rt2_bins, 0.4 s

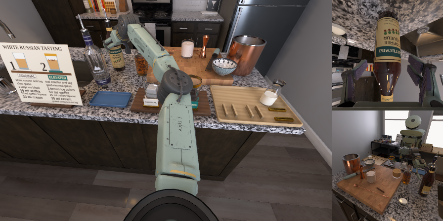R 1002 362 156, 58 60 -55, -72 69 0, 98. Base. Head 5 45. Camera 237 7 426, 71 6 -71, 9 -100 0

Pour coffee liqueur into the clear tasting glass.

0 144 144 111 128 128 128 46 128 128 128 128 128
